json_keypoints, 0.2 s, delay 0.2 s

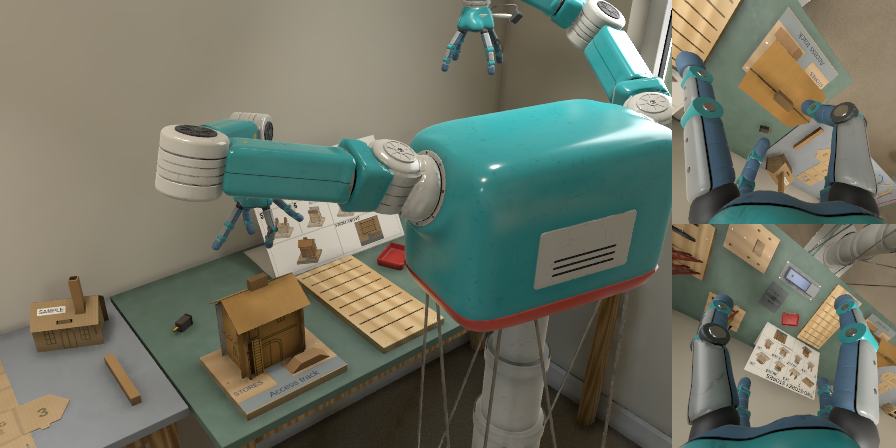R 445 -150 539, 0 0 -100, 0 100 0, 126, tips 0 -73 123, 72 0 123, 0 72 123, -72 0 123. L 280 429 309, -1 0 -100, -98 -21 1, 53, tips 0 34 123, 93 0 111, 0 -33 123, -93 0 111. Base. Camera -817 717 931, 82 -33 -47, -39 -92 -2
{"right": {"points": [445.7, -149.7, 659.3, 445.2, -223.1, 539.5, 445.2, -77.0, 539.1], "thumb": [0.0, -72.6, 123.2], "index": [72.4, 0.0, 123.3], "middle": [0.0, 72.4, 123.3], "ring": [-72.4, 0.0, 123.3]}, "left": {"points": [281.0, 428.2, 429.0, 244.2, 420.7, 309.2, 315.9, 436.5, 308.7], "thumb": [0.0, 33.6, 123.2], "index": [93.1, 0.0, 111.3], "middle": [0.0, -33.3, 122.8], "ring": [-92.9, 0.0, 111.5]}, "base": [0.0, 0.0, 0.000]}

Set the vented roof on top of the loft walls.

{"done": true}
